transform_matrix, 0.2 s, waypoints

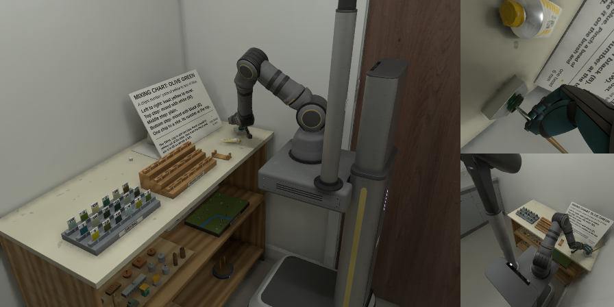R 487 -249 858, 6 -95 -31, 98 11 -14, 4, tips 13 30 105, 18 46 106, 4 49 105. Base. Camera -331 1160 1535, 47 -75 -46, -86 -52 -3
matrix: -0.173 0.983 0.065 0.487 0.297 0.115 -0.948 -0.249 -0.939 -0.145 -0.312 0.858; gripper: 0.004; thumb: 0.013 0.030 0.105; index: 0.018 0.046 0.106; middle: 0.004 0.049 0.105
base: 0.000 0.000 0.000

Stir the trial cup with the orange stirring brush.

matrix: -0.173 0.983 0.064 0.494 0.298 0.114 -0.948 -0.245 -0.939 -0.145 -0.313 0.858; gripper: 0.000; thumb: 0.014 0.039 0.103; index: 0.017 0.040 0.104; middle: 0.004 0.046 0.104
